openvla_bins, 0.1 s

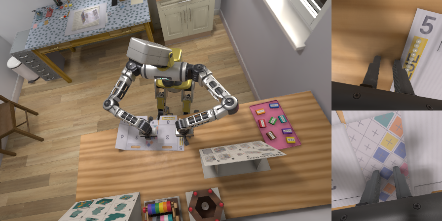R -97 184 1239, 16 43 89, 99 -3 -16, 24. L 143 176 1199, 27 42 87, -96 7 26, 24. Base. Camera 1178, -16 -43 -89

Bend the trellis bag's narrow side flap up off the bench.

128 128 128 128 128 128 56 127 127 126 128 121 131 56 128 128 128
